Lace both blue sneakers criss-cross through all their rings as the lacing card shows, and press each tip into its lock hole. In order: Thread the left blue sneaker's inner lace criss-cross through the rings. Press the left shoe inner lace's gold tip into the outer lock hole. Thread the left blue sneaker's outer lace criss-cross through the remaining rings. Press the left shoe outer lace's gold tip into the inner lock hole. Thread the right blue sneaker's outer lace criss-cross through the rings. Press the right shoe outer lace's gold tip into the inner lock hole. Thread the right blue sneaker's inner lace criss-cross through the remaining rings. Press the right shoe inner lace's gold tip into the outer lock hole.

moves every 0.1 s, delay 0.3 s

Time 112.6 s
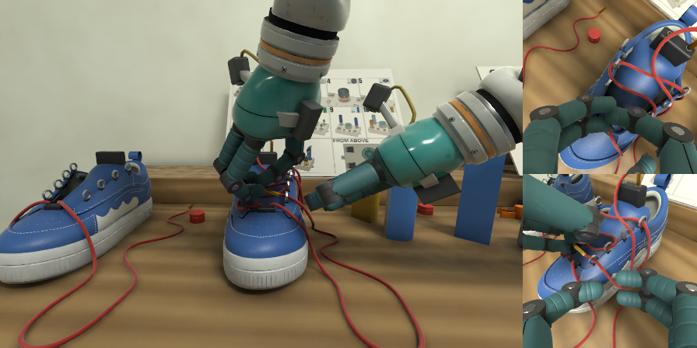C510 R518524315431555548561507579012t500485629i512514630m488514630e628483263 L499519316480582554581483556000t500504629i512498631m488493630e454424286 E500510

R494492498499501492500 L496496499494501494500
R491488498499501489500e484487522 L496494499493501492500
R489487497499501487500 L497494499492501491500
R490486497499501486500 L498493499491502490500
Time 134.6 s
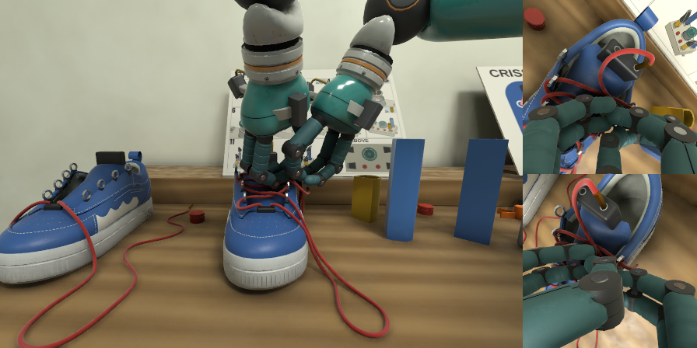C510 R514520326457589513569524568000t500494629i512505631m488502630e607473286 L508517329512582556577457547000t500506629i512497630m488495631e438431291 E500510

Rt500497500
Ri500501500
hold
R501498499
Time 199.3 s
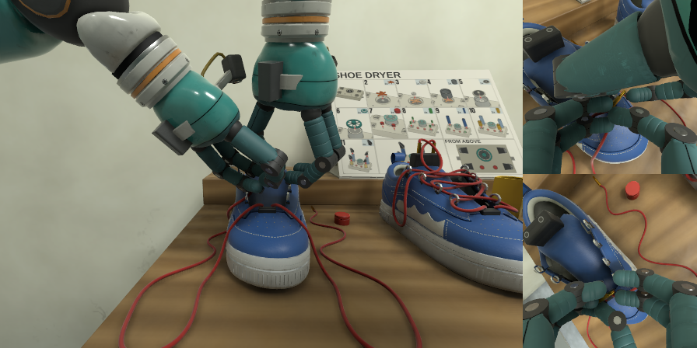C510 R509516316502593537579522443007t500488630i512512631m488512631e574427287 L502517314561569540561491422000t500507630i512495631m488497630e394490284 E500510

R511500504506507511500 L501496507496505515500
R512501505506508513500 L504495508495506517500i500503498
R512501505507508514500e526506493 L504495508495506517500t500497498
R511501505507508513500 L503495507495506517500
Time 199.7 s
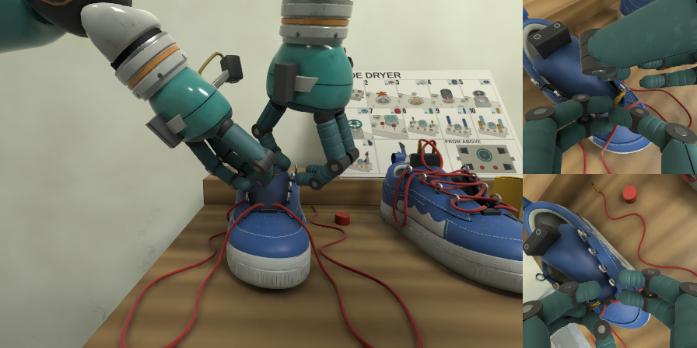C510 R512516317496591542574530441018t500482630i512517631m488517631e579428286 L500517316555575536559495420000t500507630i512495631m488497630e393487284 E500510

R510500504507508513500 L503495507495505517500
R511501505507508513500 L503495508495505518500t500498499
R511501505507507513500 L504496508495506517500i500502499
R508504505506506511500 L503499508496505514500
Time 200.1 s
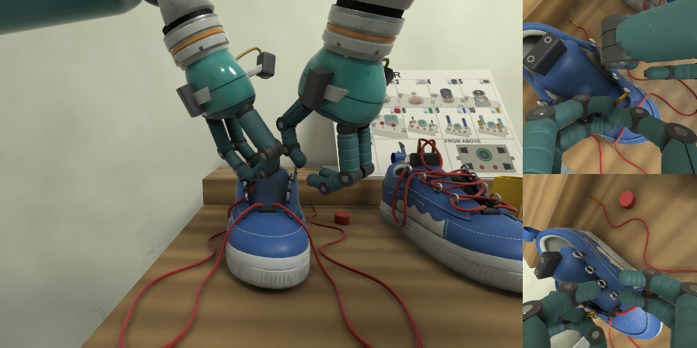C510 R517516319485584552559550436018t500482630i512517631m488517631e590431283 L500515319537590525552503415000t500507629i512495631m488497630e405478293 E500510

R504507506504505508500 L502504507497503510500
R499511506502502504500 L501510507499501505500
R496513506e493509508 L500513506
R496509504e493504506 L500509504
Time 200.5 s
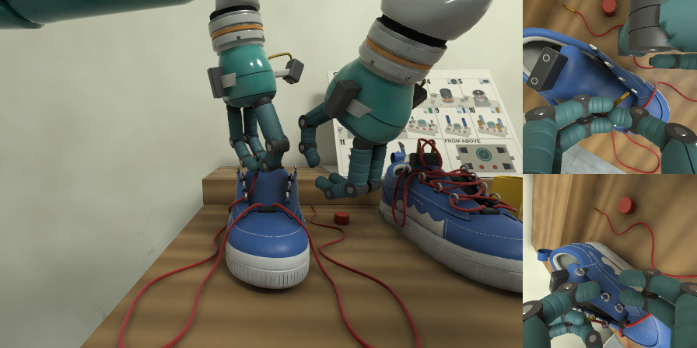C510 R520517321476575561542565436018t500482630i512517631m488517631e600438282 L501514322517597517544508411000t500507629i512495631m488497630e418471298 E500510

R498503501e497501502 L500503501500500500500
Re499499500
hold
hold
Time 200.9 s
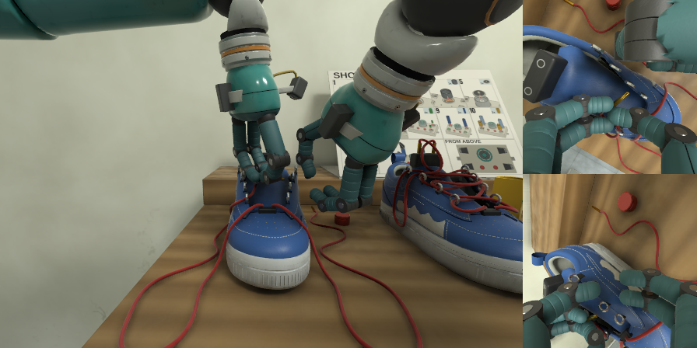C510 R519521324475574562540567437018t500482630i512517631m488517631e599442284 L502519324514598516544508410000t500507629i512495631m488497630e422473299 E500510

hold
Re506514502
Re511525503
Re512527502
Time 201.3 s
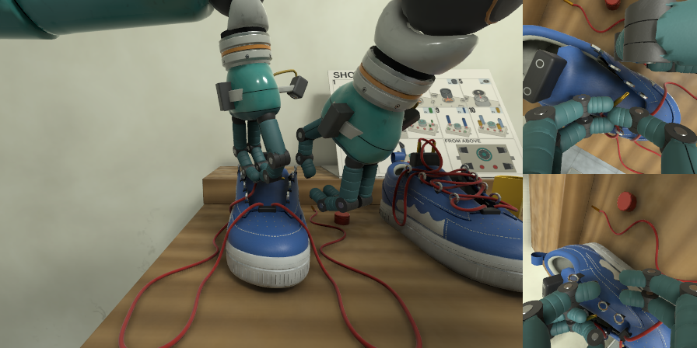C510 R519521323475574562540567437018t500482630i512517631m488517631e599441284 L501518324514598516544508410000t500507629i512495631m488497630e422472299 E500510

Re512527501
Re510528501 Le499498500
Re508527501 Le498496499
Re506529501
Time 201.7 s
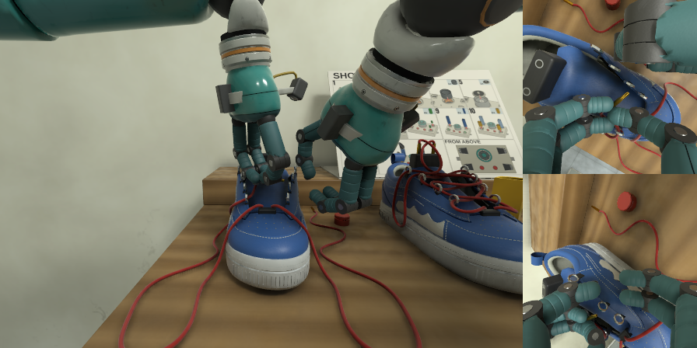C510 R519522323475574562540566437018t500482630i512517631m488517631e603449285 L501519324514598516544508410000t500507629i512495631m488497630e422472299 E500510

Re507530500
Re504530500
R500499501e504529499
Re501527500
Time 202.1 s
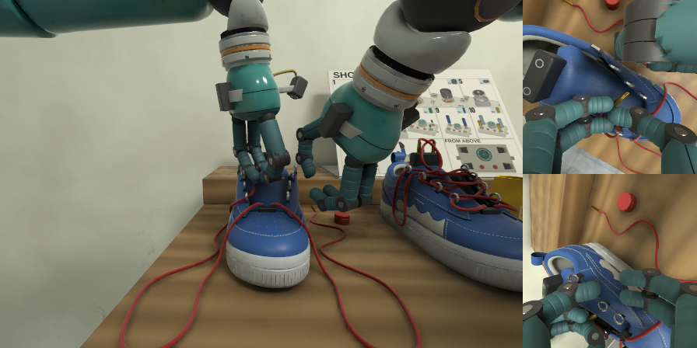C510 R519521323475574562540566437018t500482630i512517631m488517631e607461285 L501518324514598516544508410000t500507629i512495631m488497630e421472299 E500510

R500499501501501500500
hold
hold
hold
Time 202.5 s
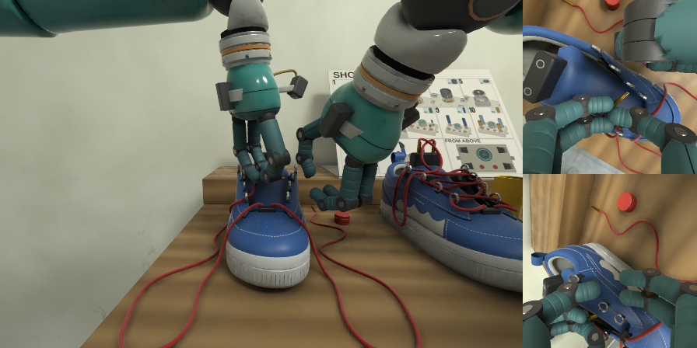C510 R519521324475574562540566437018t500482630i512517631m488517631e609473285 L501518324514598516544508410000t500507629i512495631m488497630e422472299 E500510

L501501500499496504500
L502502499499491509500
L503501498499489511500
L502501499499489510500
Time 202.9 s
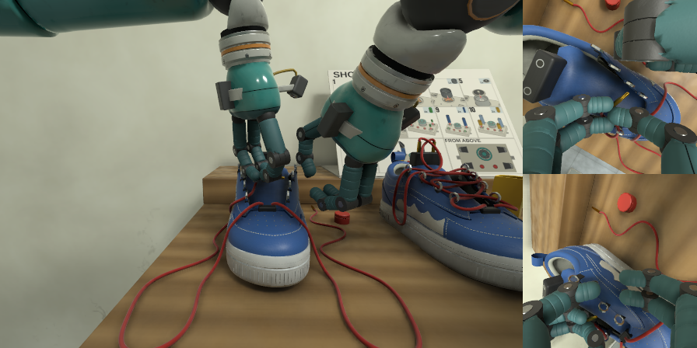C510 R519521324475574563539567437018t500482630i512517631m488517631e608474285 L501518324513598516544509411000t500507629i512495631m488497630e422472299 E500510

L502501499499489510500
R500500500500499501500 L502501499499490510500
R499501500502493504500 L502500499499493506500
R499502500503488508500
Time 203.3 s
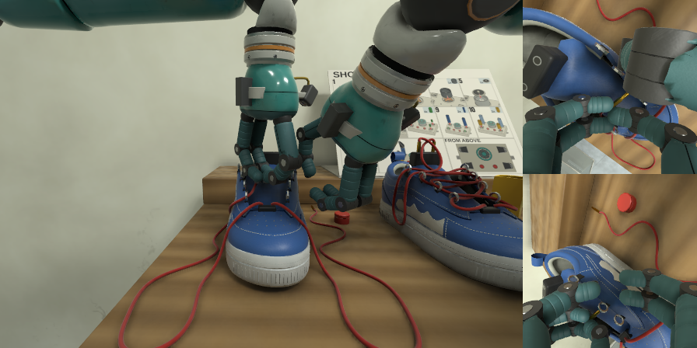C510 R519521324475574563539567437018t500482630i512517631m488517631e608474285 L502519323496599515557514419000t500507629i512495631m488497630e431469301 E500510

R498501500504485510500 L500500500
R497500500504486510500t500506500i500495500m500495500
R495499498502491506500 L503501500
R493498497i500494500m500494500 L507502499
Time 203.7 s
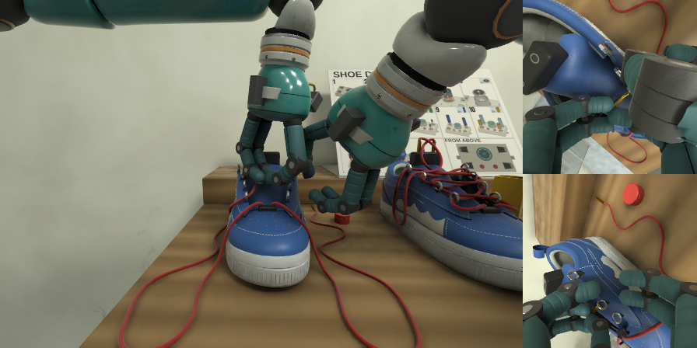C510 R518522324462570561541572444018t500482630i512517631m488517631e613475281 L502519323487598513562518424000t500507629i512495631m488497630e437468302 E500510

R492500498t500501499i500498499m500498499 L508502499
R493502500t500501500i500498500m500498500 L508502499
R495503501t500501499i500498499m500498499 L506502499
R496502502t500501500i500499500m500499500 L504501499
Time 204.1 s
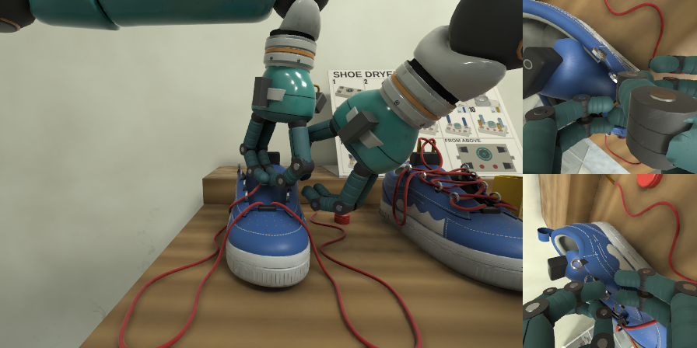C510 R515521323451565558542576450008t500487630i512512631m488512631e618476276 L504519323488598513562518423000t500507629i512495631m488497630e438468302 E500510

R498501502
hold
hold
Rt500503500i500496500m500496500
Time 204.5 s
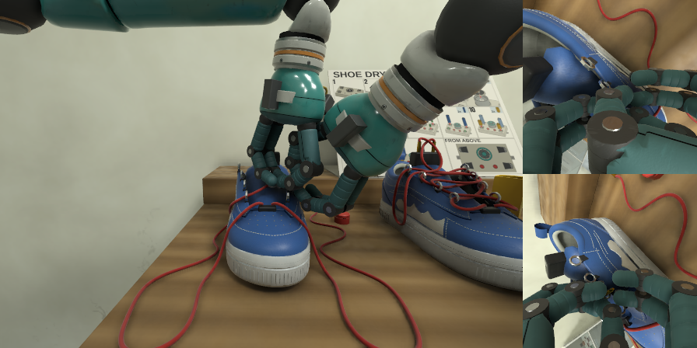C510 R513522323451565558541576450005t500488629i512511631m488511631e616478278 L506520322488598513562518423000t500507629i512495631m488497630e441468302 E500510

Rt500504500i500495500m500495500
Rt500504500i500495500m500495500
Rt500504500i500496500m500496500
Rt500500499i500499499m500499499
Rt500501498i500499498m500498498
R499500500t500502498i500498498m500497498
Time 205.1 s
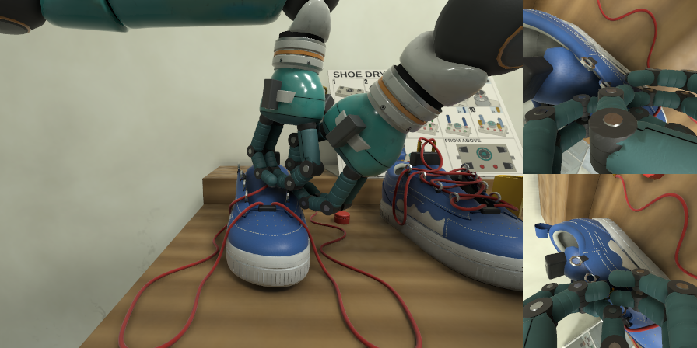C510 R513522323451565558541576450000t500492629i512507631m488507631e616478279 L506520322488598513562518423000t500507629i512495631m488497630e441468302 E500510

hold
hold
Rm500497499 Lm500501500
Rt500502499 Lt500500499i500500499m500498500
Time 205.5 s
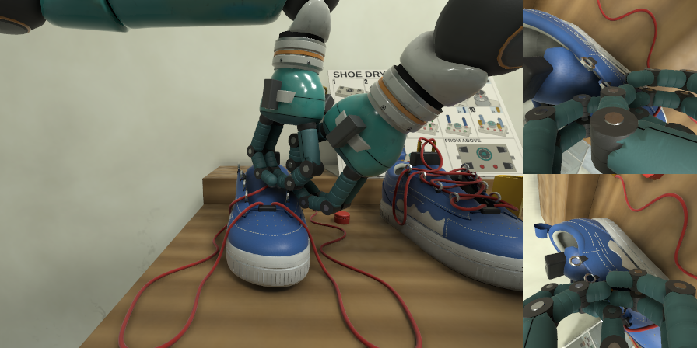C510 R513522323451565558541576450000t500493628i512505629m488506630e616478279 L506520322488598513562518423000t500507629i512495631m488497630e441468302 E500510

Lt500503500i500497500m500495501
Lt500504500i500495500m500493501
Lt500504500i500495500
Lt500503500
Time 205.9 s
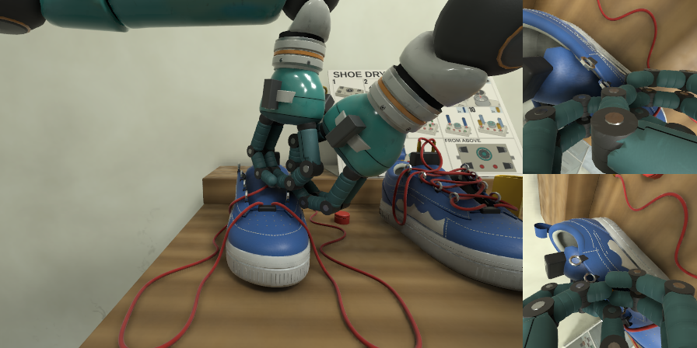C510 R513522323451565558541576450000t500493628i512504629m488506630e616478279 L506520322488598513562518423000t500507629i512495631m488497630e441468302 E500510

L500499500
L498495499
L496491498500501500500t500504500i500496500m500496499
R500500500500502498500 L494491498502503496500
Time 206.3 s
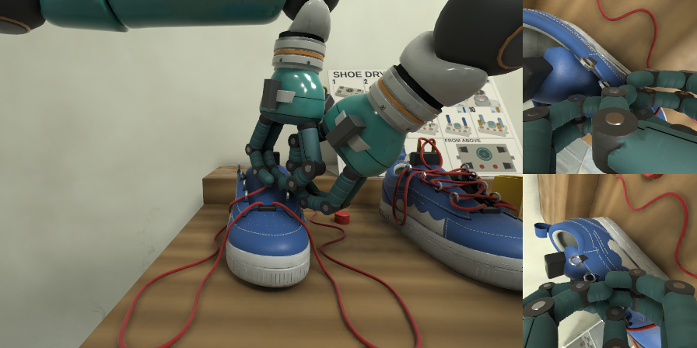C510 R513522323451565558541576450000t500494628i512504629m488506630e616478279 L506520322488598513562518423003t500511629i512490631m488490631e441468302 E500510

R500500500500503495500 L494493499503505491500
R499500500499504492500 L493495501504506488500m500498500
R500499500498505491500m500497499 L494495502505507486500
R500499500499506491500 L494496502505508485500
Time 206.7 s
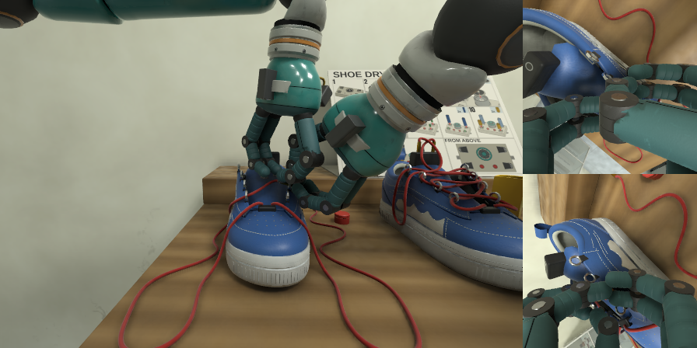C510 R513522323452565559542576450000t500494628i512504629m488506630e615478279 L505517322490599514561517422009t500514629i512487631m488488630e438467302 E500510

R500499500499506491500 L494496502506509485500
R500500500499505491500e481491513 L494496501506509485500
R500500499498505491500 L494496502505508485500
R500500499498506491500 L494497502505508485500
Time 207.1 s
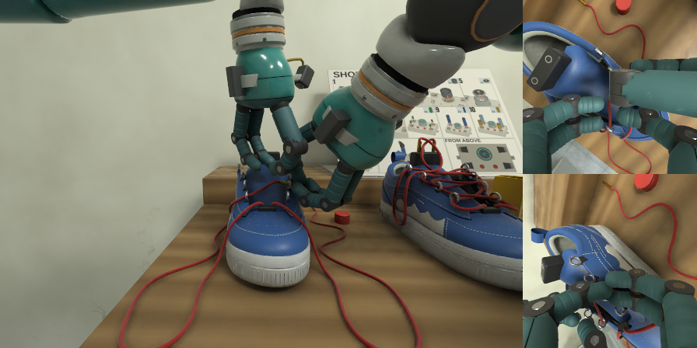C510 R514522323465571561547569446000t500494628i512504629m488505630e609477285 L503515323512597521555511417012t500515629i512486631m488486630e423470300 E500510

R500500499499506491500 L494498502505508484500
R500499500499505491500 L494496502506508484500
R500500500498505492500 L495496502506508486500
R500500500499503495500 L497498501503505491500
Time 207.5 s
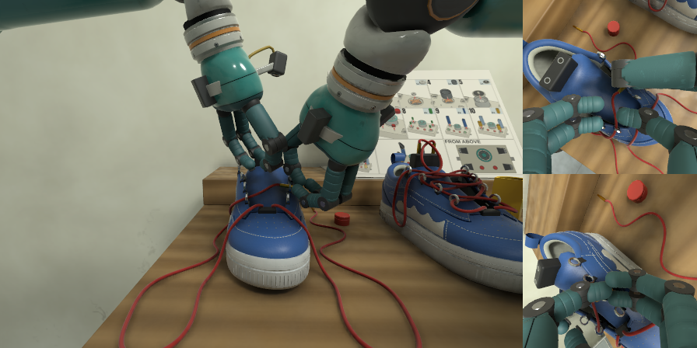C510 R514522323480577561551562440000t500493628i512504629m488505630e601474290 L501514323536590526546508411012t500515629i512486631m488486630e408475294 E500510

R500500499500501498500
R501500500
hold
R500500500
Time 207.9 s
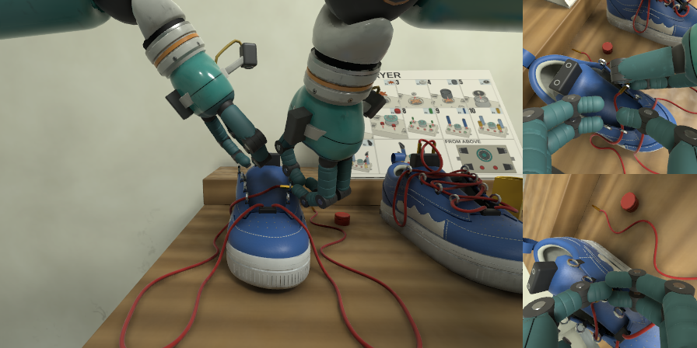C510 R514522323492579561554555436000t500493628i512504629m488505630e594472294 L499512324555579528537506407012t500515629i512486631m488486630e397481288 E500510

R504501499
R508501498
R510501497
R509501497
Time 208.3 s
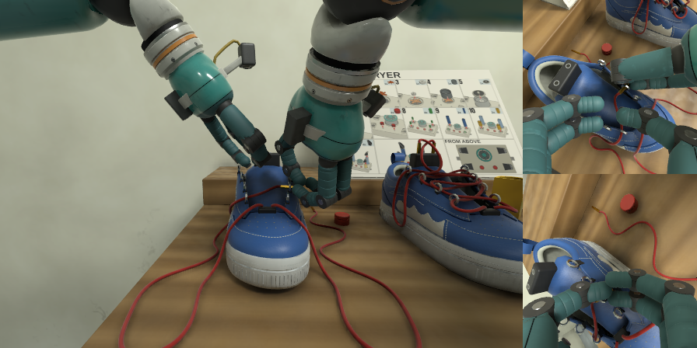C510 R515522323492579561554555436000t500493628i512504629m488505630e594472294 L499512324555579527537506407012t500515629i512486631m488486630e397481288 E500510

R506499498
R503497498
R501497499
hold
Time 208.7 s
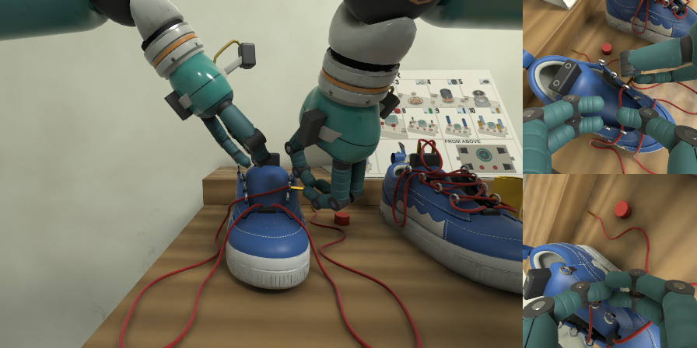C510 R518523322492579561554555436000t500493628i512504629m488505630e597472292 L499512324555579527537506407012t500515629i512486631m488486630e397481288 E500510

hold
R500500500
hold
hold
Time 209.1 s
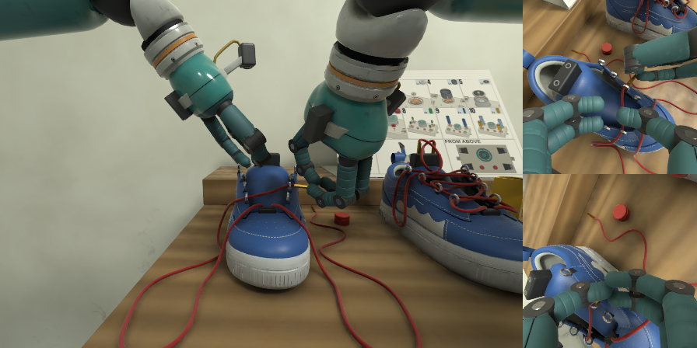C510 R519522321492579561554555436000t500493628i512504629m488505630e598472292 L499512324555579527537506407012t500515629i512486631m488486630e397481288 E500510

R502500499
R504501499
R505501499
R505500500
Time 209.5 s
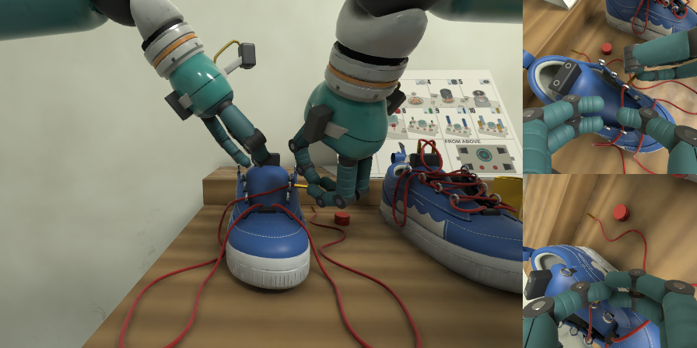C510 R519522321492579561554555436000t500493628i512504629m488505630e598472292 L499512324555579527537506407012t500515629i512486631m488486630e397481288 E500510

R506500500
R506500500
R505497500497498499500 L503500499501498500500
R503494499493496498500 L507501497501495500500
